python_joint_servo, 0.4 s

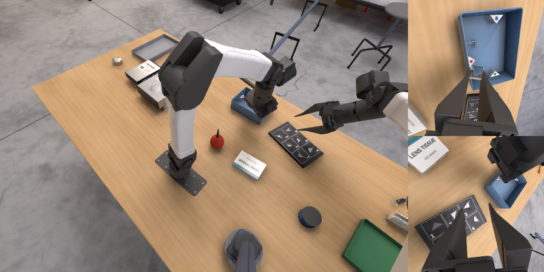R joints 32 38 64 59 52 66, 395 69 144, -10 67 -74, 48 68 55, 42. L joints 18 5 110 49 99 -91, 419 258 89, 30 6 -95, 91 -32 26, 19. Camera -105 47 634, 43 37 -82, 65 -76 0
right.servo_j([0.556, 0.663, 1.111, 1.022, 0.902, 1.144])
right.gripper.move(0.042)
left.servo_j([0.308, 0.093, 1.927, 0.852, 1.722, -1.596])
left.gripper.move(0.019)

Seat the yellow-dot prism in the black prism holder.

right.servo_j([0.562, 0.670, 1.108, 1.033, 0.904, 1.155])
left.servo_j([0.594, -0.167, 2.334, 0.471, 1.911, -1.653])
left.gripper.move(0.018)
